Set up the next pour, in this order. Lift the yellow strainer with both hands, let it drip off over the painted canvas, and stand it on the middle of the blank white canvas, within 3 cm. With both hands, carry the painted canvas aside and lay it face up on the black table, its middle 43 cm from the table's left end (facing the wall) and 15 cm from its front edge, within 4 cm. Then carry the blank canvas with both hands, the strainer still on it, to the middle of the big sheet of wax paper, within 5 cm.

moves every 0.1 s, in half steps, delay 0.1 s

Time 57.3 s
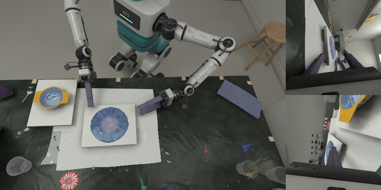C565 R453689320517538409493593537000e426632447 L512687315410512458489401495085e622653394

R500510500 L496498500
R500508500 L490500500
L482500500
L478500498
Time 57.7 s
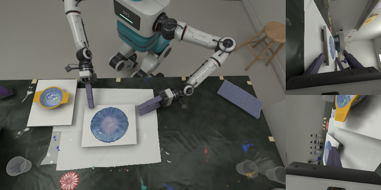C565 R453691320517537409493593537000e425633447 L511687315410512458489401495085e622654393

L478500498
L478502500
L478502500
L476500500
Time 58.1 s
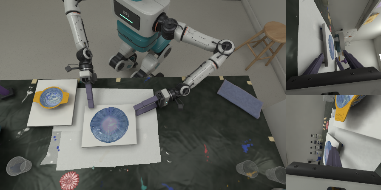C565 R453691320517537409493593537000e425633447 L506687314410512458489401495085e620656390

L482498498
R502502500 L486498500
R502494500
R502488502 L496500500
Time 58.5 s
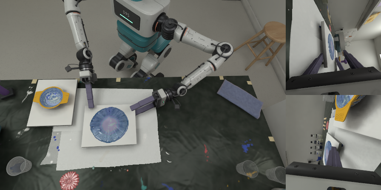C565 R453691320517537409493593537000e426632447 L503687314410513458489401495085e619657388

R500486510
R498488520500500498526
R498492530496498494500
R502496536492496488530
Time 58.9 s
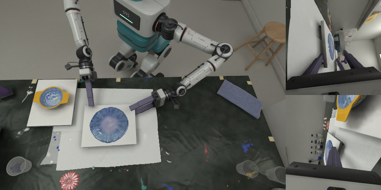C565 R453689323517537409494593537000e422630450 L502687314410512458489401495085e619657388

R502504534492494482500
R502508526490492482500
R502514514494494488500
R500514506498498496500
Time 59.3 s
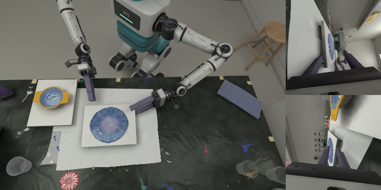C565 R454690330525529408504595531030e410641456 L502687314410512458489401495085e619657388

hold
R500504500
hold
hold
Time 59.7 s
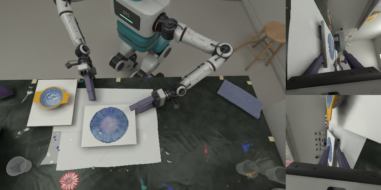C565 R454691330526528408504595531030e409643456 L502687314410512458489401495085e619657388

L500500500500500500460
L500500500500500500460
L500500500500500500460
hold
L500498500500500500460
L500498500500500500460
